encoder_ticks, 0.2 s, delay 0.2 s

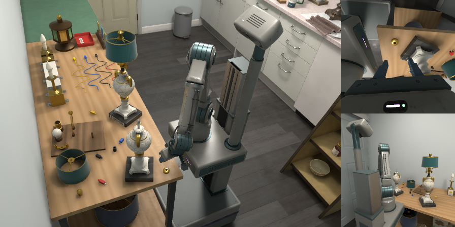R joints -39 10 9 133 -25 58 -33, 304 155 132, 6 -44 -90, 99 14 -1, 56. Torso joints 450. Base. Camera 708 940 1204, -34 -66 -67, -91 41 5
1604,2160,2151,3562,1763,2704,1674,56,450,0,0,2048

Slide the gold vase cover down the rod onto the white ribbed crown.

1569,2264,2109,3633,1689,2536,1780,56,451,0,0,2048
